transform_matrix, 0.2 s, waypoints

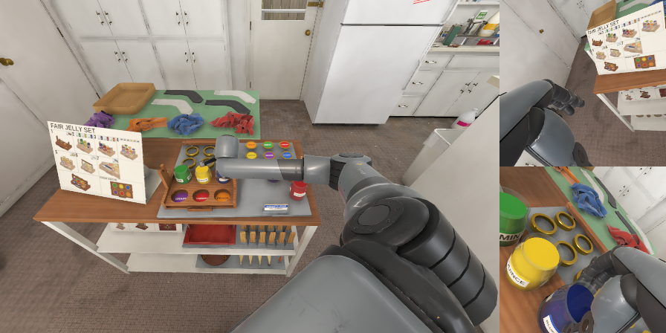R 636 -265 110, -1 -5 -100, 97 -24 1, 52, tips 17 12 124, 27 80 125, 6 80 125, -14 43 57. L 417 421 445, 0 0 -100, -100 0 0, 96, tips 17 13 122, 29 -106 123, 6 -107 125, -18 -107 121. Base. Head -35 46. Camera 117 -46 692, 57 -40 -72, -57 -82 0
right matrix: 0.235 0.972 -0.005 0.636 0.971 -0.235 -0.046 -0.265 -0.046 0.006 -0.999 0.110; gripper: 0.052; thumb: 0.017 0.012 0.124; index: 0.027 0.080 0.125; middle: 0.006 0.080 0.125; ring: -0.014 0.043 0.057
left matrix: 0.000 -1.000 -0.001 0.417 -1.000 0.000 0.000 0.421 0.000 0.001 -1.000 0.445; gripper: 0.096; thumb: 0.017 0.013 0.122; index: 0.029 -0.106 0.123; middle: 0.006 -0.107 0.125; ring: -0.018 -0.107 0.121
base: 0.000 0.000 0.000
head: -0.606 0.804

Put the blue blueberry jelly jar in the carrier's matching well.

right matrix: 0.235 0.972 -0.002 0.636 0.971 -0.235 -0.045 -0.265 -0.044 0.008 -0.999 0.106; gripper: 0.037; thumb: 0.018 0.027 0.122; index: 0.027 0.073 0.124; middle: 0.006 0.072 0.123; ring: -0.013 0.043 0.056
left matrix: 0.000 -1.000 0.000 0.416 -1.000 0.000 0.000 0.421 0.000 0.000 -1.000 0.444
base: 0.000 0.000 0.001
head: -0.605 0.803
